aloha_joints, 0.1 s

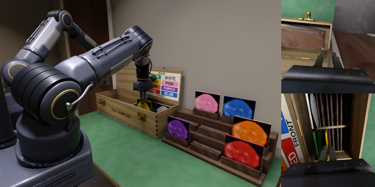R joints -16 76 25 47 -44 74 -47, 599 57 121, 0 0 -100, -100 0 0, 6. L joints 3 42 -30 72 7 51 -28, 585 414 187, 21 0 -98, 0 100 0, 28. Torso joints 572. Base. Camera -38 -610 412, 66 71 -25, 73 -68 -3
[0.045, 0.732, -0.519, 1.254, 0.130, 0.885, -0.489, 0.25, -0.274, 1.321, 0.428, 0.829, -0.771, 1.290, -0.827, 0.06, 0.572, 0.000, 0.000, 0.000]

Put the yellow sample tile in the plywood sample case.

[0.045, 0.732, -0.519, 1.254, 0.130, 0.885, -0.489, 0.25, -0.272, 1.329, 0.425, 0.829, -0.773, 1.280, -0.826, 0.03, 0.572, 0.000, 0.000, 0.000]
